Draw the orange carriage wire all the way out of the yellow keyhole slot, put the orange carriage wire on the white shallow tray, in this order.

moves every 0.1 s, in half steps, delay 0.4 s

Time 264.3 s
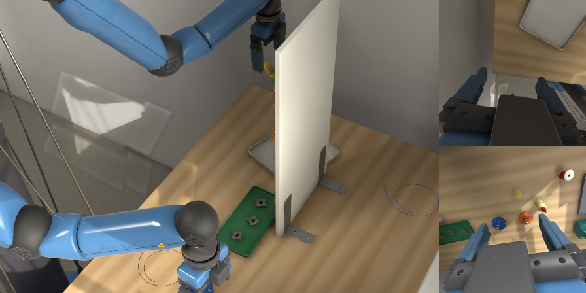C546 R472769416500600500442500419094e394724426 L511769595500600500442500419094e447724548

hold
B495500500
B482500500
B466500500
B456500500
B455500501
B462500501
B476500500
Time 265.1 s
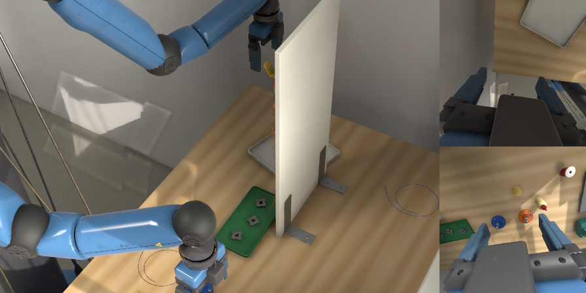C546 R467770419499600500442500419094e387724430 L506769598499600501442500419094e441724553

L513504490
hold
hold
hold
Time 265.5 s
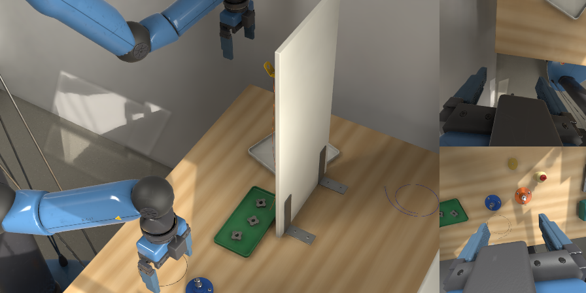C546 R450767432501600499442500419094e374724440 L489768611501600499442500418094e427724563

hold
hold
hold
hold
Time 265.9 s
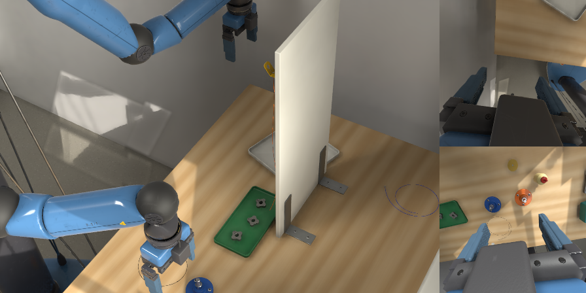C546 R454770429499600500442500419094e375724439 L493769607499600500442500419094e428724562

hold
hold
L502494489497500496500 B500500500
L500486478492500491500
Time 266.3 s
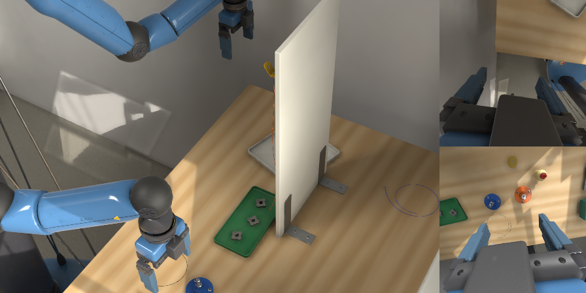C546 R452768431500600500442500419094e374724440 L490768609500600500442500419094e428724563

L501476457487500482500
L506466434484500476500
L510456413482500475500
L512450401482500475500
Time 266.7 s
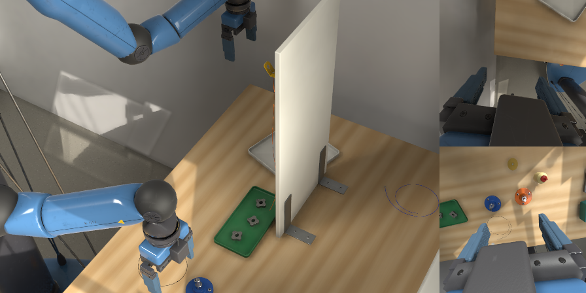C546 R453769430500600500442500419094e374724439 L492768607502600499442500419094e427724562

L512448397479500473500
L508446397479500473460
L506444400479500473460
L506444398479500473460
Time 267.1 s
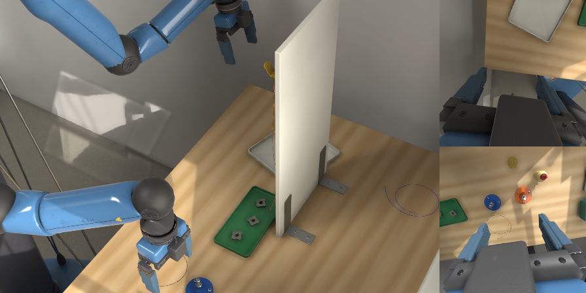C546 R452769430500600500442500419094e374724440 L494758589522596485442501418094e419730555

L506444398479500473500
L508444397479500471460
L508444397479500471466
L508442399479500473500
